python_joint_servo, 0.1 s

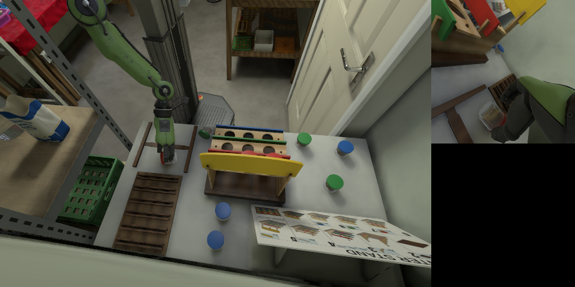R joints -44 59 86 -50 95, 180 -633 65, -21 -23 -95, 51 -86 9, 55, tips 14 12 124, 24 82 126, 6 82 125, -10 40 66. Torso joints 861. Base. Camera 511 -930 741, -21 48 -85, 95 32 -6
arm.servo_j([-0.766, 1.036, 1.493, -0.864, 1.650])
arm.gripper.move(0.055)
arm.move_thumb(0.014, 0.012, 0.124)
arm.move_index(0.024, 0.082, 0.126)
arm.move_middle(0.006, 0.082, 0.125)
arm.move_ring(-0.010, 0.040, 0.066)
torso.move(0.861)
base.move(0.000, 0.000, 0.000)

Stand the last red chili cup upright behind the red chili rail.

arm.servo_j([-0.894, 1.123, 1.473, -0.670, 1.844])
arm.gripper.move(0.056)
